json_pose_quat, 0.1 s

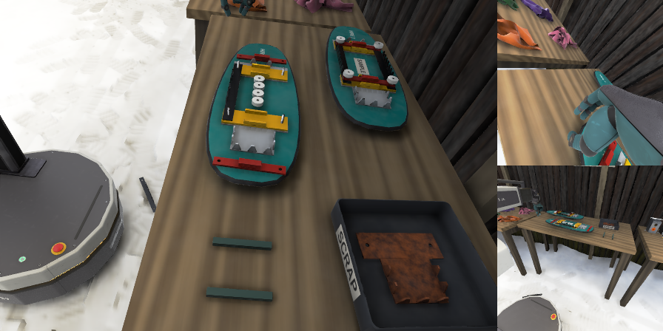R 725 289 963, 0 0 -100, 86 51 0, 31, tips 15 24 122, 24 71 123, 6 71 123, -9 32 79, -18 32 70. Base. Camera 791 -665 1338, 3 68 -73, 99 7 10
{"arm": {"position": [0.725, 0.289, 0.963], "rotation": [0.003, 0.493, 0.870, -0.001], "gripper": 0.031, "thumb": [0.015, 0.024, 0.122], "index": [0.024, 0.071, 0.123], "middle": [0.006, 0.071, 0.123], "ring": [-0.009, 0.032, 0.079], "little": [-0.018, 0.032, 0.070]}, "base": [0.000, 0.000, 0.000]}

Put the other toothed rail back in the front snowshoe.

{"arm": {"position": [0.724, 0.289, 0.963], "rotation": [0.004, 0.493, 0.870, 0.000], "thumb": [0.015, 0.025, 0.122], "ring": [-0.009, 0.031, 0.078], "little": [-0.018, 0.032, 0.071]}, "base": [-0.053, 0.000, 0.001]}
